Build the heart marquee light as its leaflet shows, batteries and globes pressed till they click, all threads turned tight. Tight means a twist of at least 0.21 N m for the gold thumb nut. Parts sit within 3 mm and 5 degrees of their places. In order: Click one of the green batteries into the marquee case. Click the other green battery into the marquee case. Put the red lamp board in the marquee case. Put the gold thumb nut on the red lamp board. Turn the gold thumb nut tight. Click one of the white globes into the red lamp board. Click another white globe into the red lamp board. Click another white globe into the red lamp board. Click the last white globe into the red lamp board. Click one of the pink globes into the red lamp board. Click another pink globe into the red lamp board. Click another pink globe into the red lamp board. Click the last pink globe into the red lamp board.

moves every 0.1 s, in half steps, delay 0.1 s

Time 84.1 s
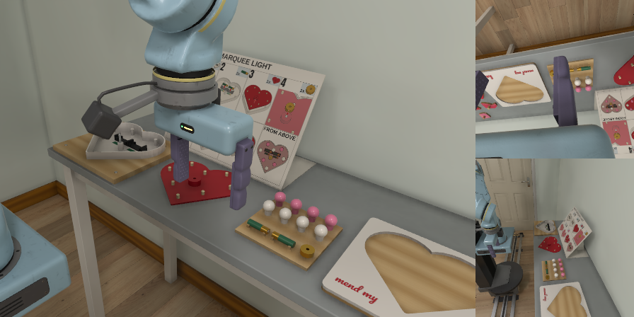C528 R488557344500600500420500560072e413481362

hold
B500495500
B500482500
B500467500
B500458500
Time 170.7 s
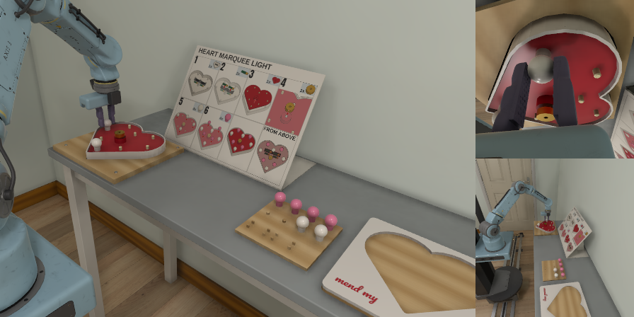C528 R411612508500600500562500578024e394519441

hold
hold
hold
hold
R503480499
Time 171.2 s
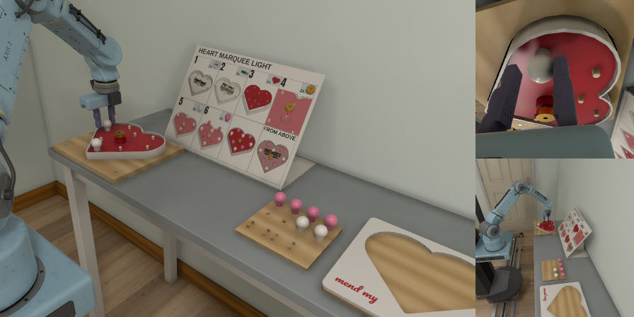C528 R411612508500600500562500579034e394519441

R510460495
R538458474
R569472450
R583486438
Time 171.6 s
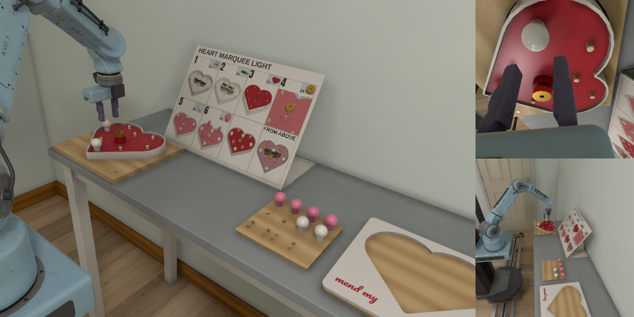C528 R419605502500600500562500579034e398512436

R586494435
R583500436
R584500434
R584500434
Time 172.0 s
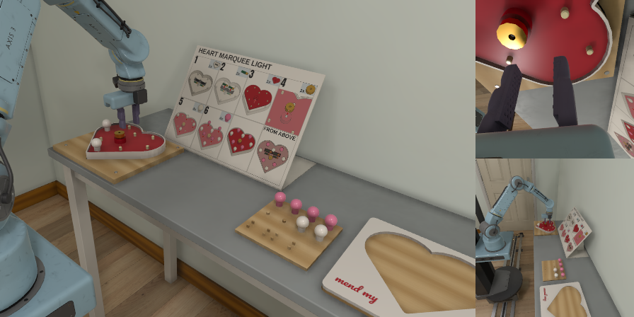C528 R436604490500600500562500579034e406507431

R586500435
R585498437
R584500434
R584500434
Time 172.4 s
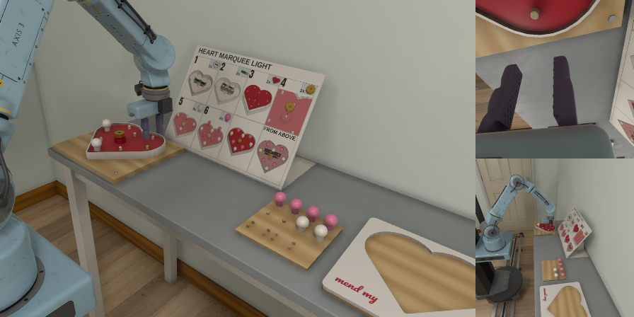C528 R455604476500600501562500579034e416503426

R587500433
R586500435
R584500434
R586500435
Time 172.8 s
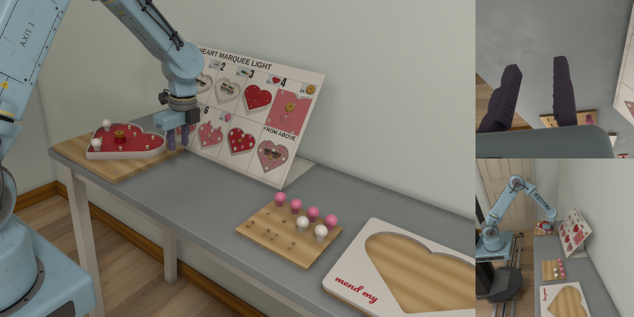C528 R476604460500600501562500579034e430500419

R586500435
R584500434
R584500434
R584500434
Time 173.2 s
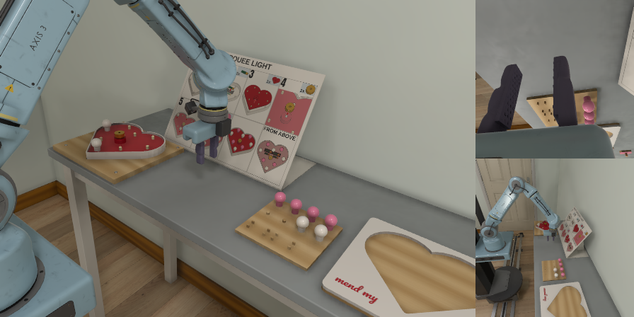C528 R492604447500600501562499579034e439501415

R586500435
R586500435
R586500435497500501500
R587500433
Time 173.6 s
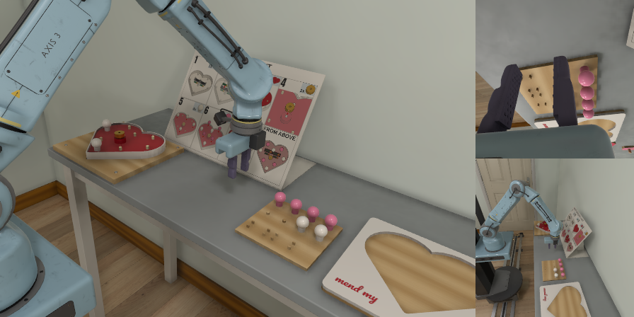C528 R511604433500600500562500579034e450503410

R583502436500500500500
R585502432
R581504435
R577508442
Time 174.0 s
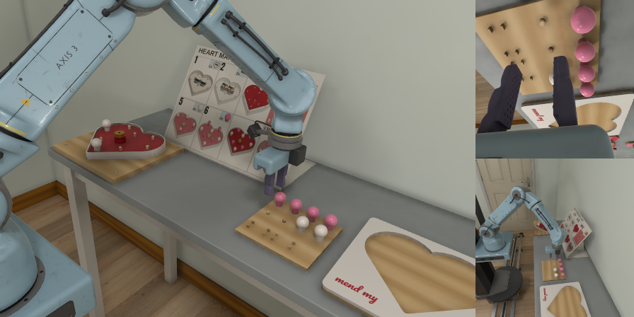C528 R530604419500600500562500579034e463508404

R567516449
R544526466
R521528485
R506518496
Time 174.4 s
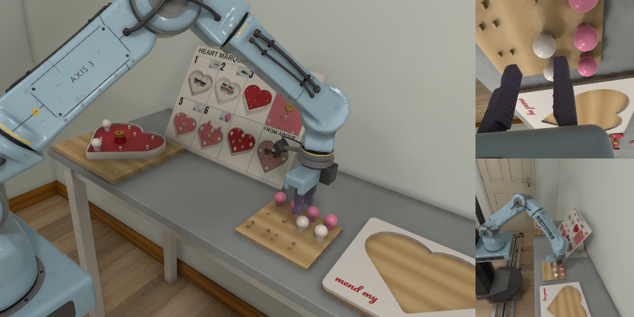C528 R542609410500600500562500579034e474515399

hold
hold
hold
R500516500
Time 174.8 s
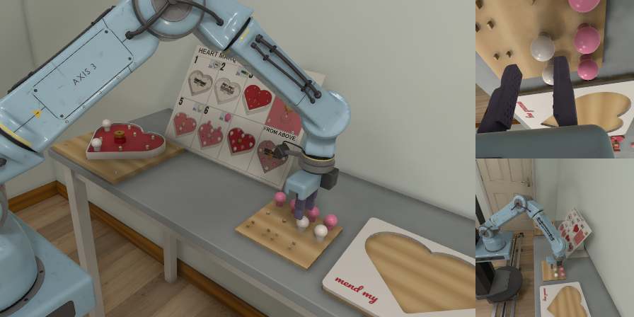C528 R543610409500600500562500579034e475516399

R500532500
R500536500
R498528499
R496518499
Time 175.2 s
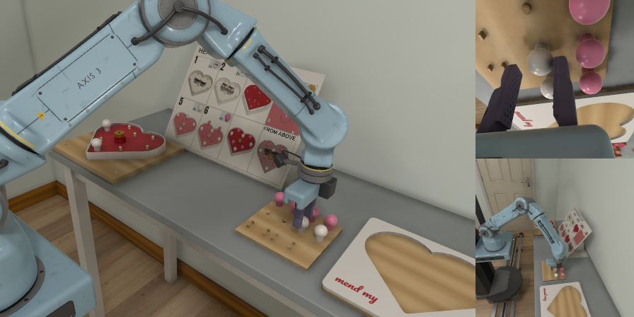C528 R543616409500600500562500579034e477518400

hold
hold
R500498500500500500466
hold
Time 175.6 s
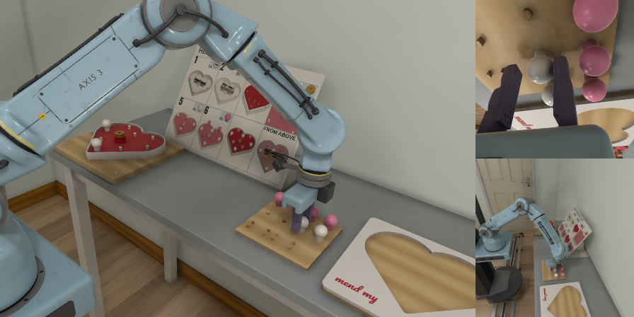C528 R542618409500600500562500579034e477519400

hold
hold
hold
hold
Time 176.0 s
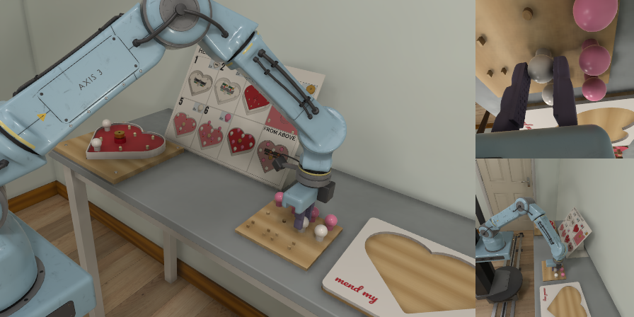C528 R542618409500600500562500579024e477519400

R502478501
R499454504
R482432512
R464428527
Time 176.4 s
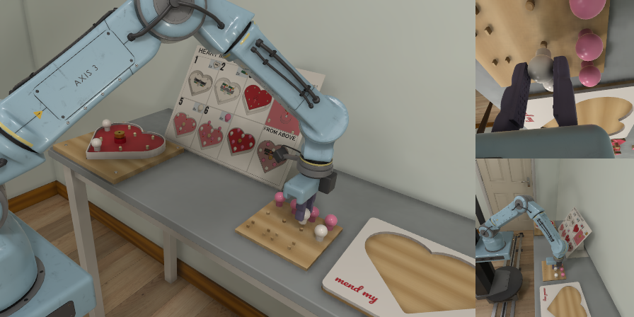C528 R542611410500600500562500579024e475517400

R442444544
R426468557
R419488563
R417496564e447472520
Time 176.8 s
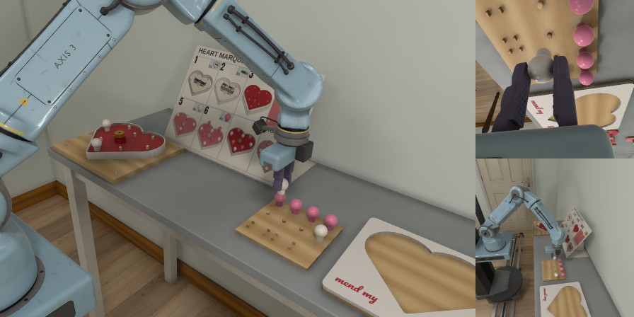C528 R528600420500600500562500579024e463507402

R416500566
R417500564
R417500564
R417500562
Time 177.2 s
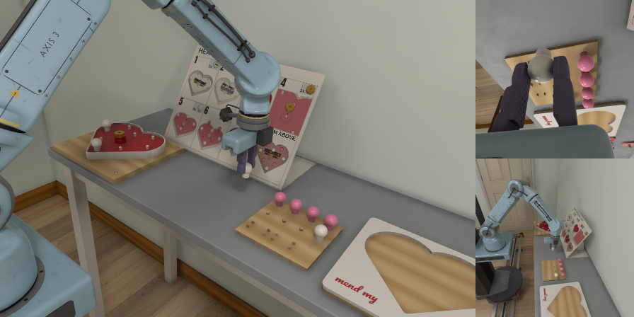C528 R510600434500600500562500579024e451502407

R419500563
R417500564
R417500564
R417500564
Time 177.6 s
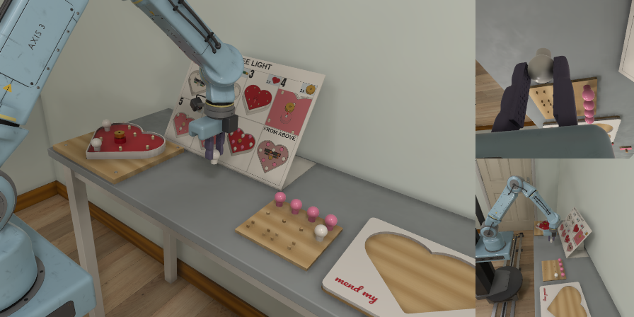C528 R489600449500600500562500579024e437499413

R417500562
R417500562
R417500564
R417500564
